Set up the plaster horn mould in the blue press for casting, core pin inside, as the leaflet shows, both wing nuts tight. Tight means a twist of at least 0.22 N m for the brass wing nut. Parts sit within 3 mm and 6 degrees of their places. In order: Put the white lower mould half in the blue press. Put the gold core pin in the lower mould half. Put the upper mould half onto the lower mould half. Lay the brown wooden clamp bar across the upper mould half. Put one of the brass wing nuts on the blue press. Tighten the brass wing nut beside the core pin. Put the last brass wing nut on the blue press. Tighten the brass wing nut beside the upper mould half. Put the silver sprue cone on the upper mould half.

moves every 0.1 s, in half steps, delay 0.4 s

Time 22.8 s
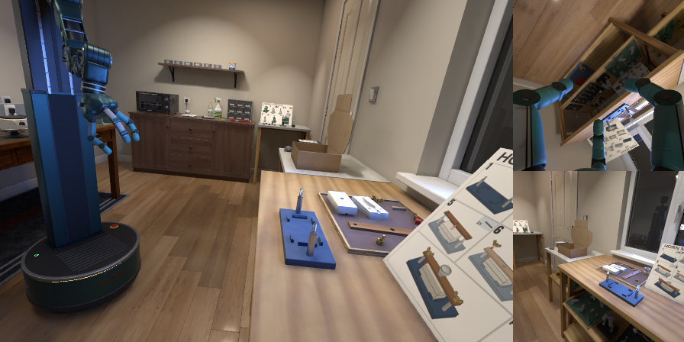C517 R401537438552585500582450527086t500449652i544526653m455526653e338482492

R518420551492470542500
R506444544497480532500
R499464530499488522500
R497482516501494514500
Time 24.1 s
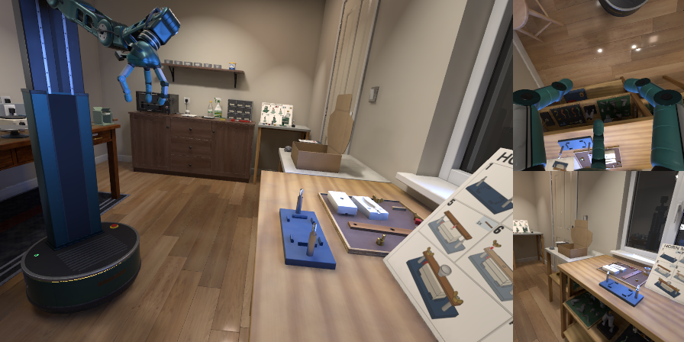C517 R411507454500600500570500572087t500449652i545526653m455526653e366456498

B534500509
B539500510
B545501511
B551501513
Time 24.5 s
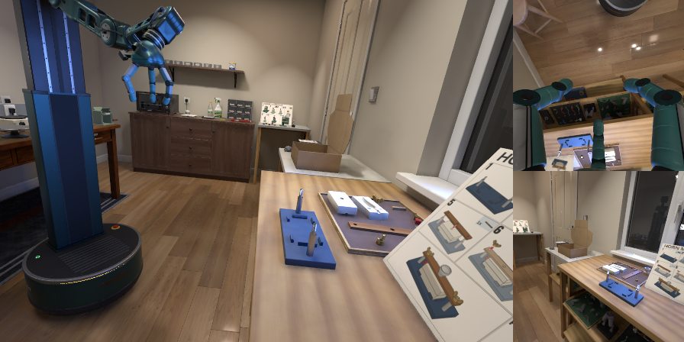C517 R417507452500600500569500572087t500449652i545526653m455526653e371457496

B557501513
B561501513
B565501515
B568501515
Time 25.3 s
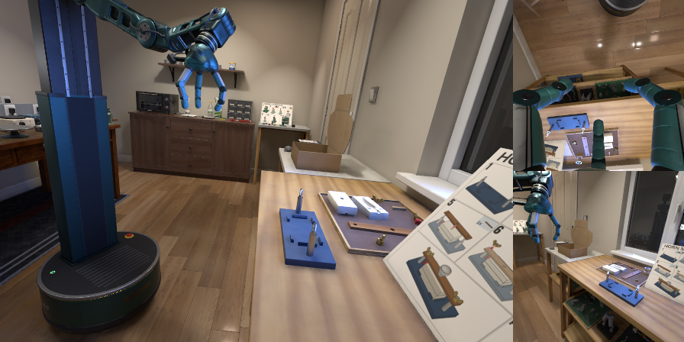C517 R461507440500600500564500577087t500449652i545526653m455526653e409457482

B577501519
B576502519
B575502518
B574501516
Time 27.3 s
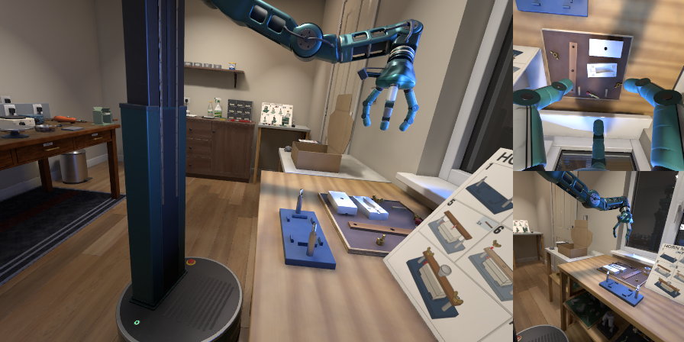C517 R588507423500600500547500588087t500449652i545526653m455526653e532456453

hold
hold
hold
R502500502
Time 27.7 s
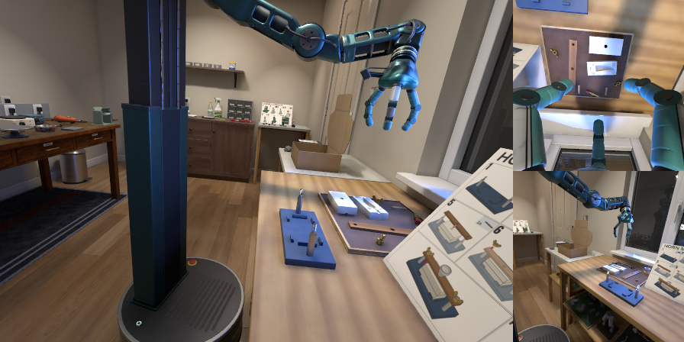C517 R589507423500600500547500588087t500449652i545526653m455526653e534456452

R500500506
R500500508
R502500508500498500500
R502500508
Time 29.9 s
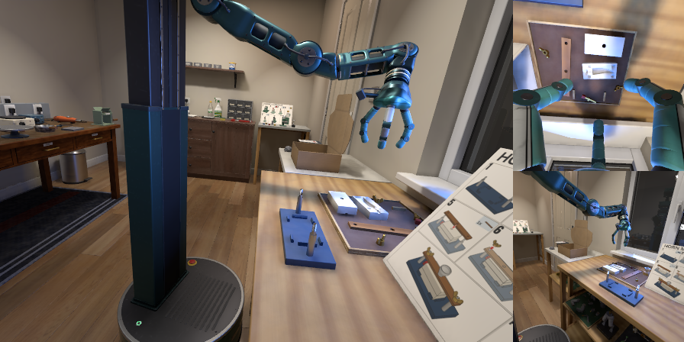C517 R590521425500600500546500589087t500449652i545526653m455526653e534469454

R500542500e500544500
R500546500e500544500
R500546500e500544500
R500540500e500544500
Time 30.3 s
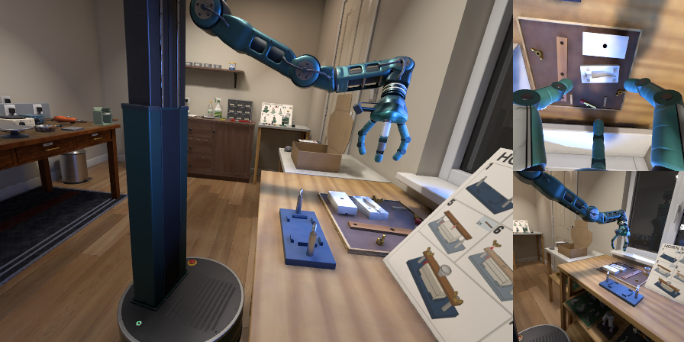C517 R590530425500600500546500589087t500449652i545526653m455526653e534478454

R500542500e500544500
R500542500e500544500
R500544500e500544500
R500544500e500544500
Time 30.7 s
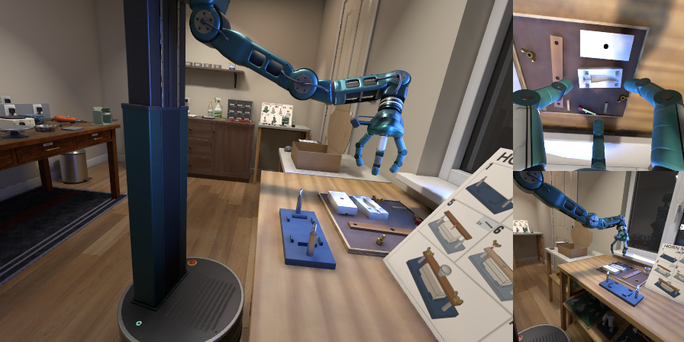C517 R590538425500600500546500589087t500449652i545526653m455526653e534487454

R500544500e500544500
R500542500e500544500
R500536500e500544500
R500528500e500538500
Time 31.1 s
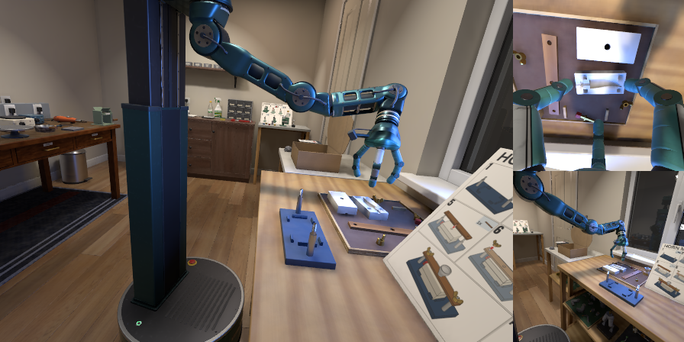C517 R590548425500600500546500589087t500449652i545526653m455526653e534496454

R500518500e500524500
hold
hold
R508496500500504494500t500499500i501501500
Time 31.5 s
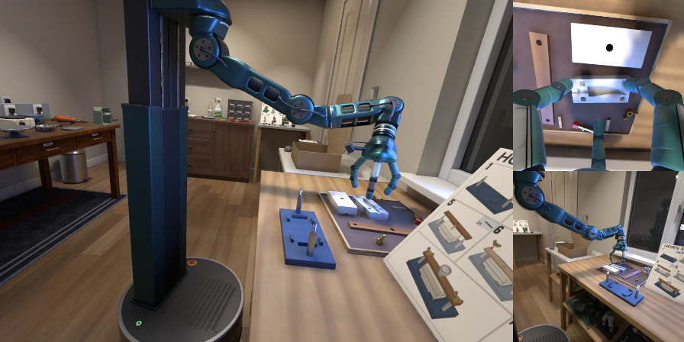C517 R590557425500600500546500589087t500449652i545526653m455526653e534505454

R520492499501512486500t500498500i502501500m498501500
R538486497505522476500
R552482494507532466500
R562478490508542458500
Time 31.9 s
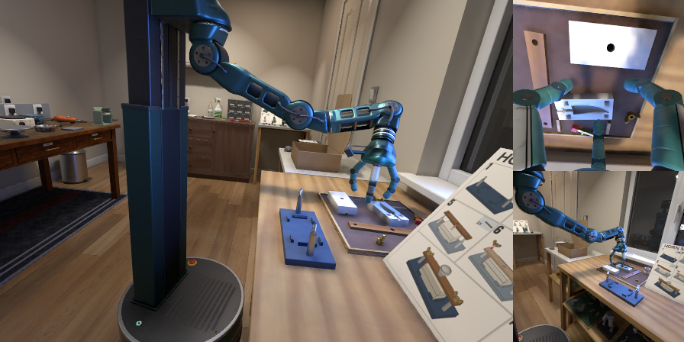C517 R590559425500600500546500589087t500449652i545526653m455526653e534508454

R566472490510550454500
R564470488514556453500
R559472484516558455500
R551472480519560459500
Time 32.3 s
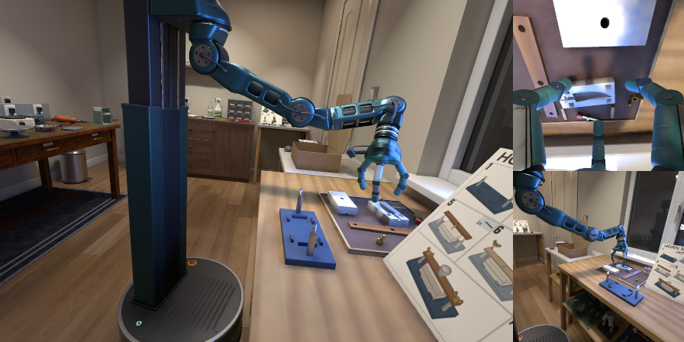C517 R598556425516599502557489581090t500447652i546527653m454527653e535506452

R543474478523560461500
R535476477525562465500
R529480475525562469500
R521482475527564473500
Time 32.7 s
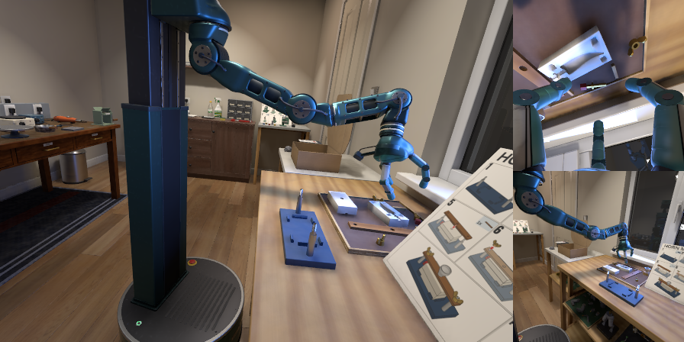C517 R612550422547588498576461553090t500447652i546527653m453527653e535503449

R513488476529564477500
R505492476531564481500
R499498476533564483500
R493504480536564487500
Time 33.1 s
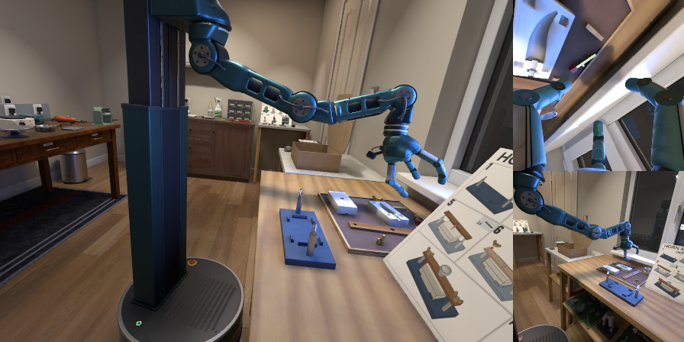C517 R620545417564575486577436509090t500447652i546527653m453527653e535502446

R487510484538564491500
R482514491540564495500
R478518495540562499500
R474522501542560502500
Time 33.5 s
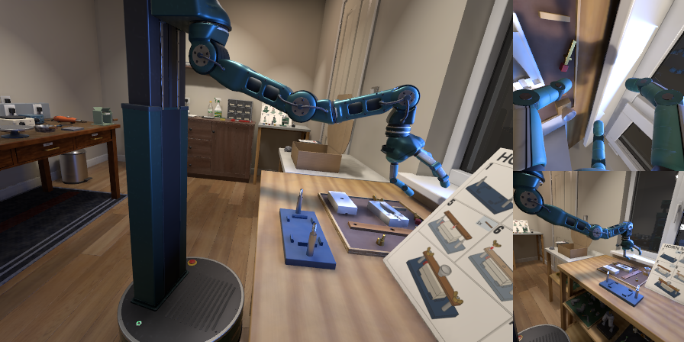C517 R622543412565570471559429461090t500447652i546527653m453527653e534502443

R470526507542560504500
R467528515544560508500
R465530521546558512500
R463528527549554514500
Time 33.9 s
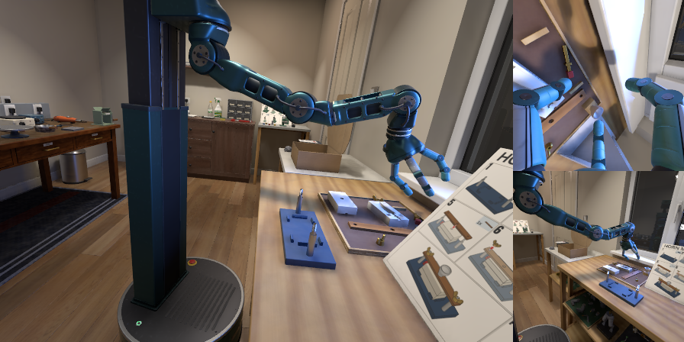C517 R619545410555576464533441426090t500447652i546527653m453527653e532503440

R461530531547552516500
R465528533543546516500
R469524531537538517500
R477518525528526513500
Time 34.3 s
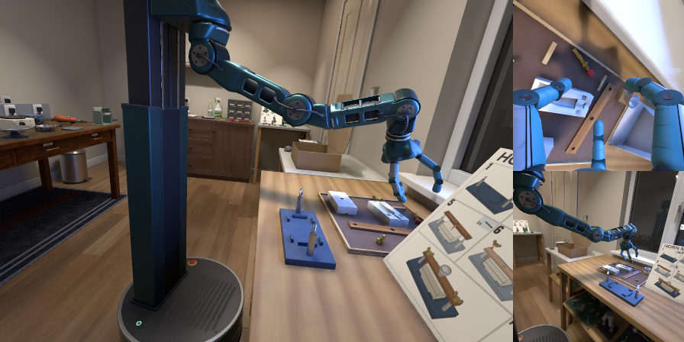C517 R612551412536588470498469405090t500447652i546527653m453527653e531504438

R483512519518516509500
R492506510508508504500
R498502502
R500500500
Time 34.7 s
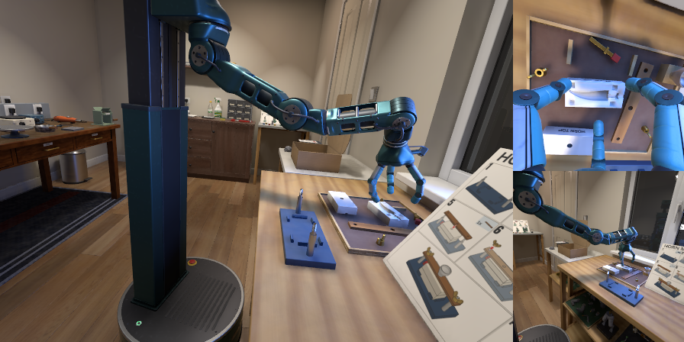C517 R604557419518598491465497406090t500447652i546527653m453527653e528508436

R500500500500500500500
R500498500
R500488500
R502472498
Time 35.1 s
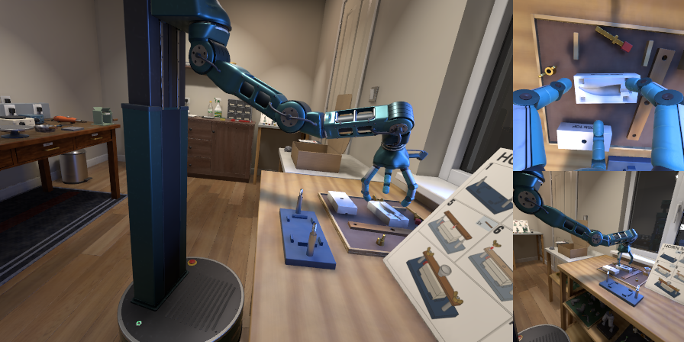C517 R601559422512599500455506411090t500447652i546527653m453527653e527509435

R506452496
R510438492
R512432488
R513436485
R514452487
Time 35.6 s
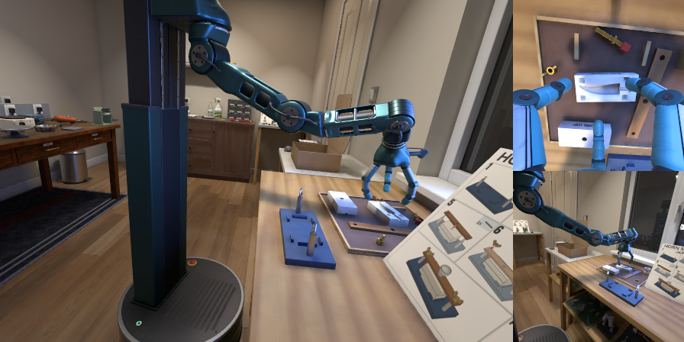C517 R601558422512599500455506411090t500447652i546527653m453527653e527508435

R512468490
R506486494
hold
hold
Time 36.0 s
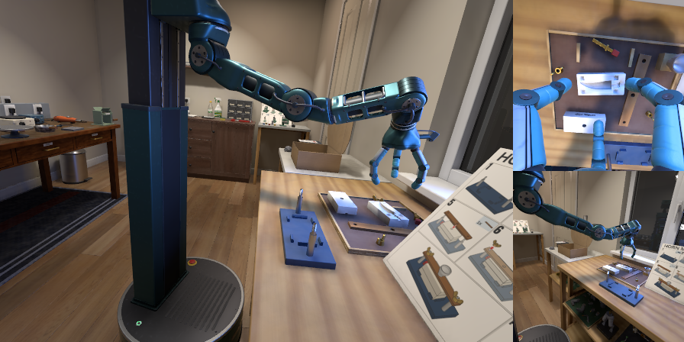C517 R604544420512599500455506411090t500447652i546527653m453527653e531499433

hold
R500504500
R500516500e500514498
R500532500e500530498
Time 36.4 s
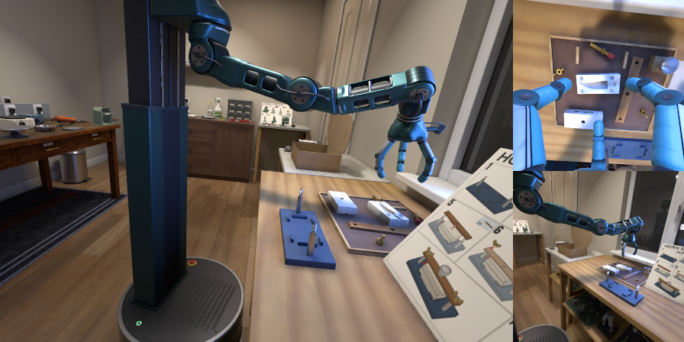C517 R605539419512599500455506411090t500447652i546527653m453527653e532493432

R500548500e500542500
R500548500e500542498
R500542500e500538500
R500534500e500536498
R500536500e500536498
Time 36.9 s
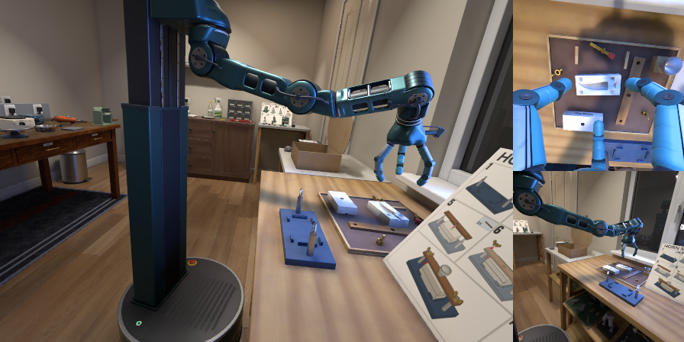C517 R605543419512599500455506411090t500447652i546527653m453527653e532497432

R500534500e500536498
R500534500e500536500
R500524500e502532498
Re502520498
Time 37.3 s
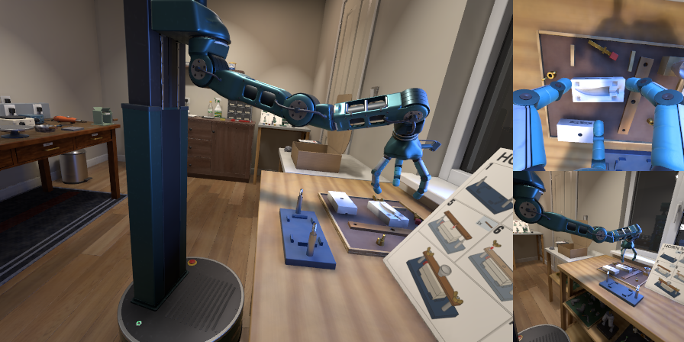C517 R605552419512599500455506411090t500447652i546527653m453527653e532505432

hold
hold
hold
hold
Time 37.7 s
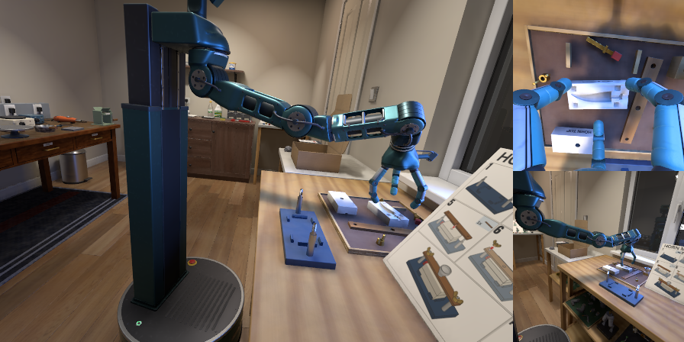C517 R605559419512599500455506411090t500447652i546527653m453527653e532512432

R500516500
R500530500502500500500
R500542500
R500544500
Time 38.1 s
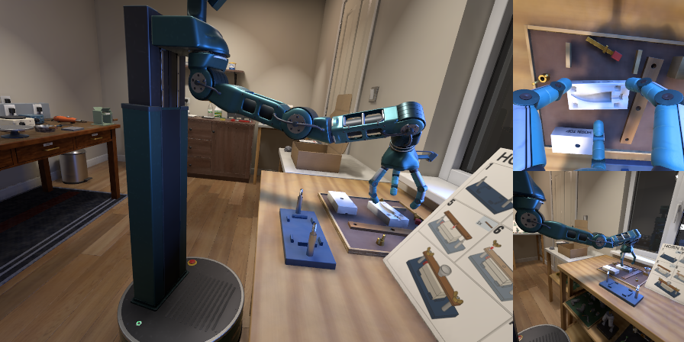C517 R605559419512599500455506411090t500447652i546527653m453527653e532513432

R500536500
R500522500
R500508500
hold
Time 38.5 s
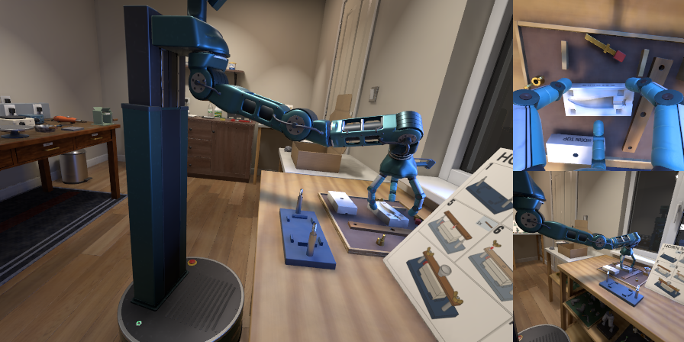C517 R605565419512599501455506411090t500447652i546527653m453527653e532514432

hold
hold
hold
Rt500506500i495497500m505497500
Rt500511500i490494500m510494500
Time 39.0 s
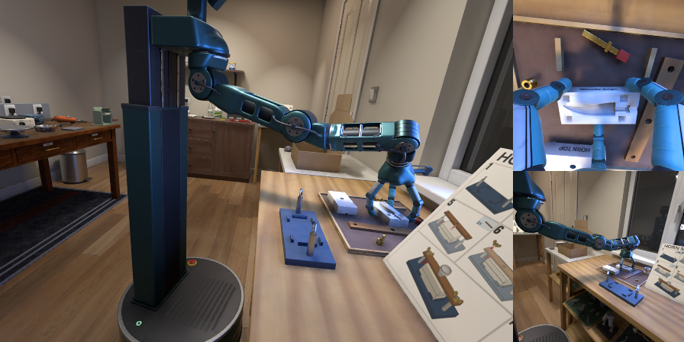C517 R605569419512599501455506411090t500447652i546527653m454527652e531515432

Rt500503500i496498500m504498500
R500502500t500505499i492496499m508496499
Rt500509498i488493497m513492497
Rt500511498i485491497m516491497
Rt500514498i483490496m519489496
Rt500513498i484491496m520488496
hold
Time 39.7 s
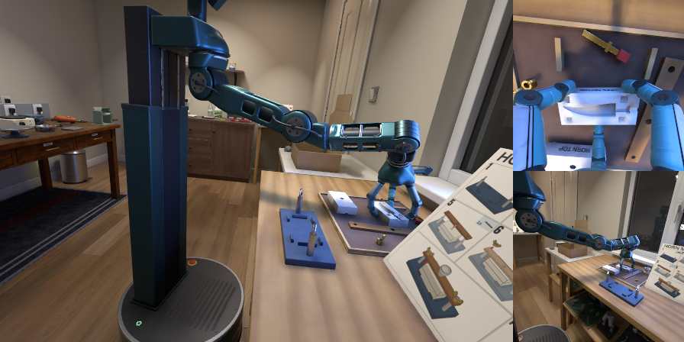C517 R605569419512599501455506411077t500453652i541523653m459524652e531515432

Ri487492497m520488496
Rt500508498i489494497m518489496
R500498500t500506499i491495498m516491497
R500492500t500505499i493496498m515491497e500490500
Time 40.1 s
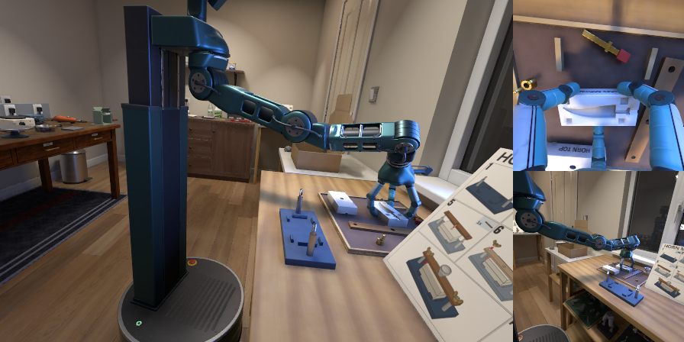C517 R605569419512599501455506411068t500460652i535520652m459524652e531515432

R500480500t500504499m514492497e500478500
R500464500i494496499m514492498e500466500
R500454500e500458500
R500444500t500505499i493496498m515491497e502452500
R500436500e502450500
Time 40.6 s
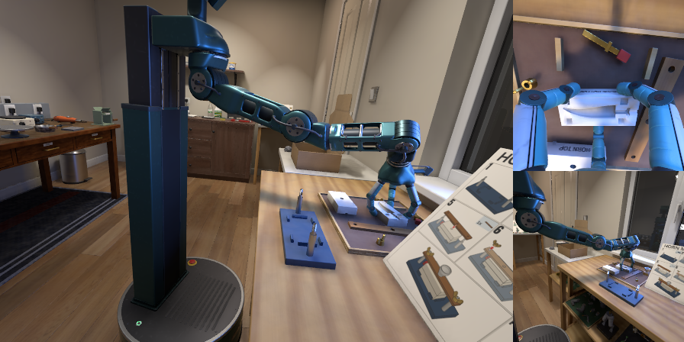C517 R605569419511599501455506411068t500460652i534520652m458524653e531514432

R500440500e502450500
R500450500e500452500
R500454500e500454500
R500458500e500456500
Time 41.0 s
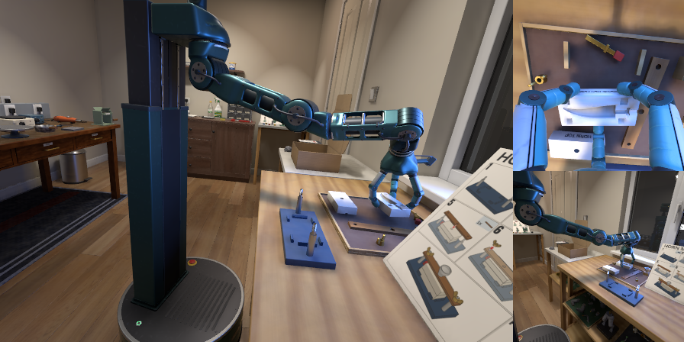C517 R605560419512599501455506411069t500460652i534520652m458524653e531506432

R498456500e500456500
R498454502e500454500
R498450502e500452500
R500452500e500452500
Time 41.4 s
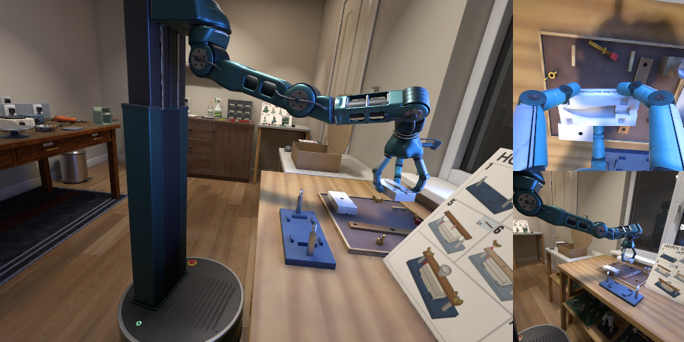C517 R605549419512599501455506411068t500460652i534520652m458524653e531496432

R500454500e500452500
R500454500e500452500
R498452500e500452500
R498452500e500452500
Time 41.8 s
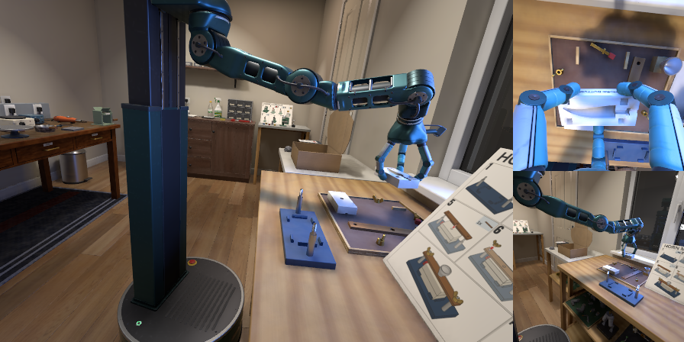C517 R605540419512599501455506411068t500460652i534520652m458524653e531487432

R498450500e500452500
R500454500e502450500
R500462500e500452500
R500474500e500464500
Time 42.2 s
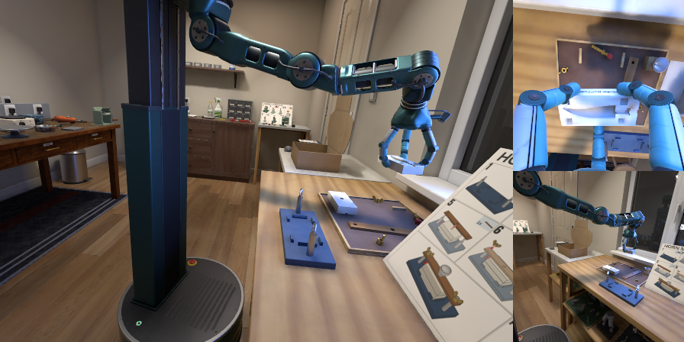C517 R605530419512599501455506411068t500460652i534520652m458524653e531477432

R500486500
hold
R500496500
hold
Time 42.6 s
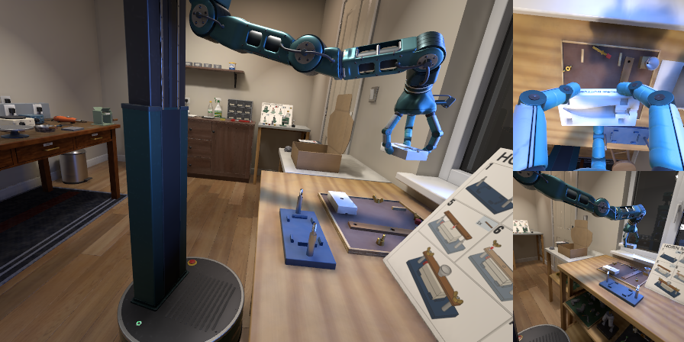C517 R605521419512599501455506411068t500460652i534520652m458524653e531467432

hold
R502492494496496498500
R507486484490492494500
R513478470482486489500
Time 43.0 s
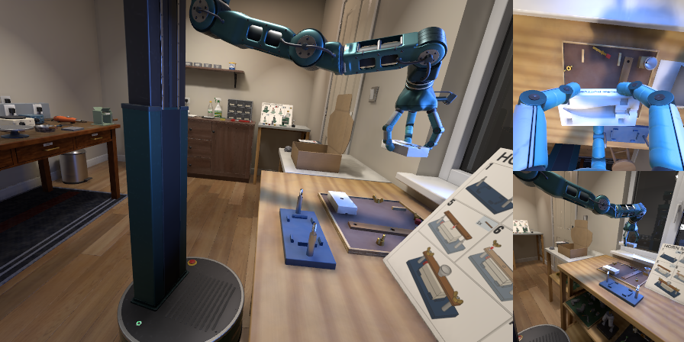C517 R605520419512599501455506411068t500460652i534520652m458524653e531465432

R517474459475482485500
R520470447469476481500
R520468441463472479500
R520468439459468481500
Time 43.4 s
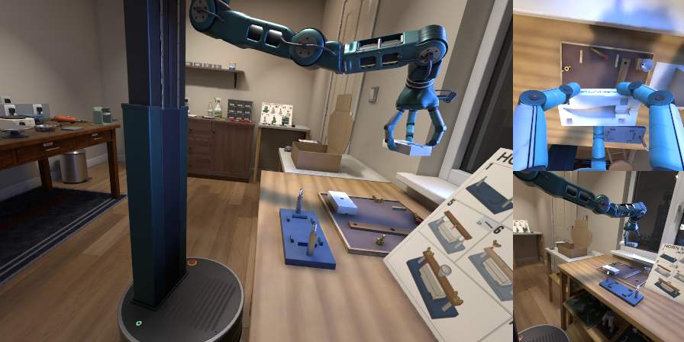C517 R606518417514599498458504410068t500460652i534520651m458524653e532465432

R518470441459468483500
R514470445459466485500
R510472450460466487500
R508474452460464489500
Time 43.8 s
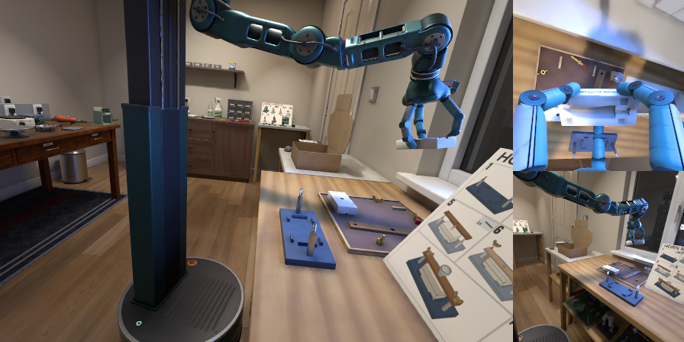C517 R610513406528594481473489404068t500460652i534520651m458524653e531464431

R508476454460464491500
R504478458458464494500
R501480464458464496500
R497484468460462499500
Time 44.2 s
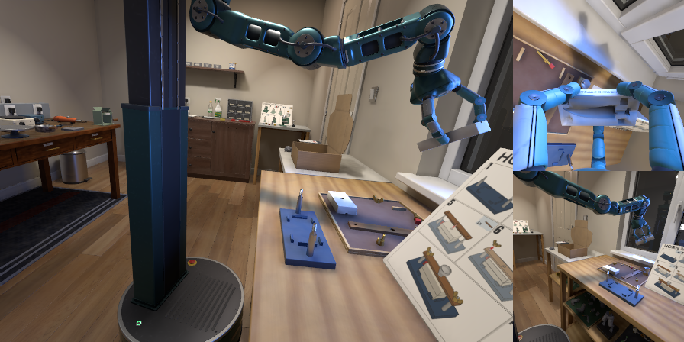C517 R614507395543584466491466406068t500460652i534520651m458524653e530466430

R495486470462462501500
R491490472462462505500
R489496478462462507500
R485500483462460511500
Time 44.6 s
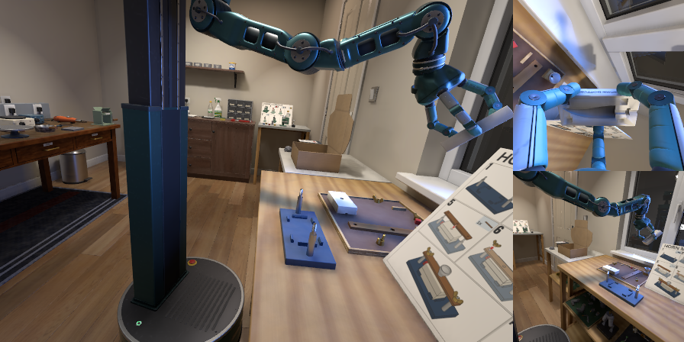C517 R616502385560567456514438423068t500460652i534520651m458524653e528469429

R479508485464462513500
R475510485465462515500
R472516489467460519500
R466522491469460521500
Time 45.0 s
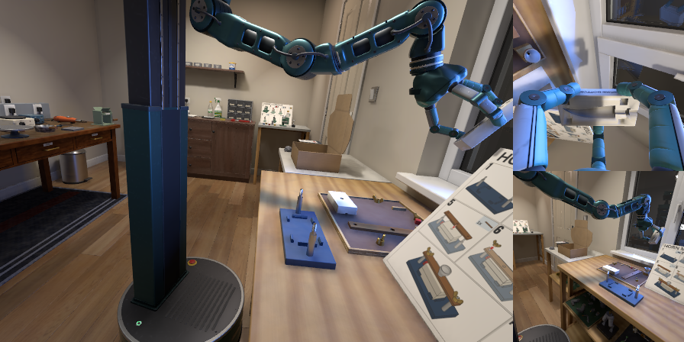C517 R615500379570557457534420450068t500460652i534520651m458524653e526473428

R462528493471460523500
R456532496471462525500
R452536496473462529500
R444542498477462533500
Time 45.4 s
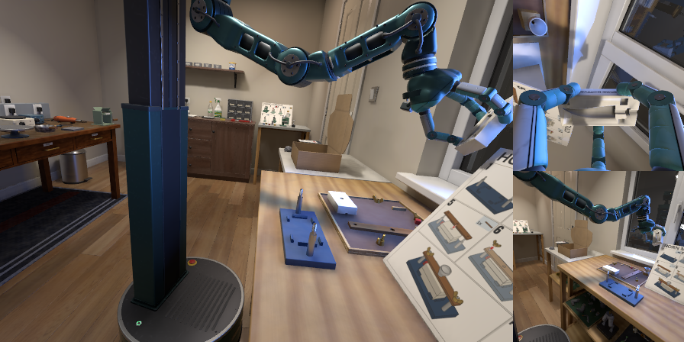C517 R610502376575555465553417483068t500460652i534520651m458524653e523478427

R440544498479462533500
R432550500481464535500
R426552503483464537500
R422552505485464541500
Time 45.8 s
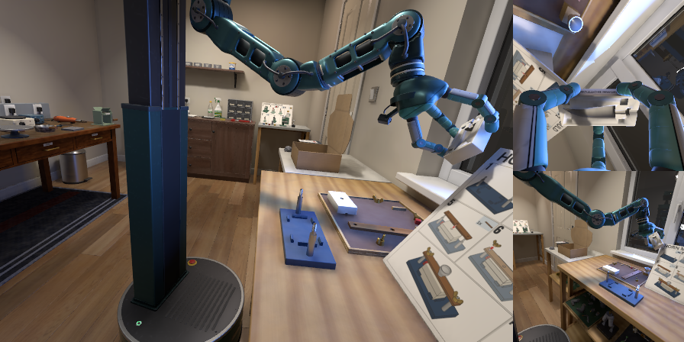C517 R601509375573563474567428517068t500460652i534520651m458524653e519485428

R416552507488466542500
R410552507492468542500
R404552509494468542500
R398550512498468544500
